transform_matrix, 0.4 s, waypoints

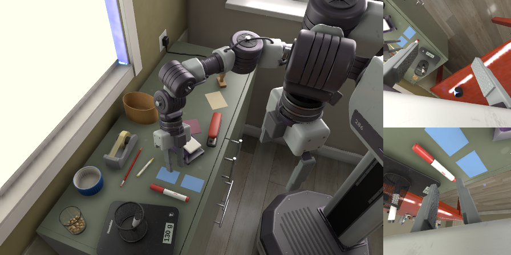R 675 -136 87, 7 45 -89, -88 -39 -26, 32. L 515 101 410, 0 0 -100, 0 100 0, 104. Camera 764 366 871, -18 -63 -75, -96 26 1
right matrix: 0.462 -0.884 0.068 0.675 -0.803 -0.385 0.454 -0.136 -0.375 -0.264 -0.889 0.087; gripper: 0.032
left matrix: -1.000 0.000 -0.002 0.515 0.000 1.000 0.003 0.101 0.002 0.003 -1.000 0.410; gripper: 0.104

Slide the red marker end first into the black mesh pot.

right matrix: 0.693 -0.715 0.093 0.681 -0.721 -0.682 0.125 -0.108 -0.026 -0.154 -0.988 0.068
left matrix: -1.000 0.000 -0.001 0.515 0.000 1.000 0.001 0.102 0.001 0.001 -1.000 0.410
